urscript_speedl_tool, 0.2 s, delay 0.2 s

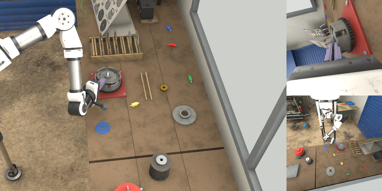R -99 1395 1200, 40 26 88, -11 97 -24, 4. Base. Camera 2274, 5 78 63, 100 -6 0

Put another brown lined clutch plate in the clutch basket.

speedl(in_tool([0.001, -0.004, -0.056, 0.00, -0.04, -0.01]), a=5)
rq_move(238)
set_base([0.000, 0.000, 0.00])
